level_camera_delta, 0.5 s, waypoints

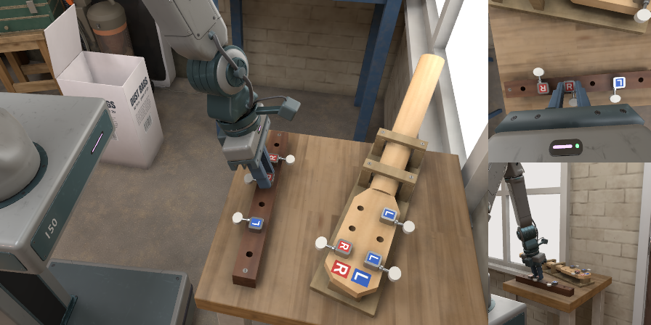R 21 537 465, 31 95 -8, -22 -1 -98, 22. Camera 588, -2 73 68, 100 3 0

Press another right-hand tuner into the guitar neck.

R544419478501511500478
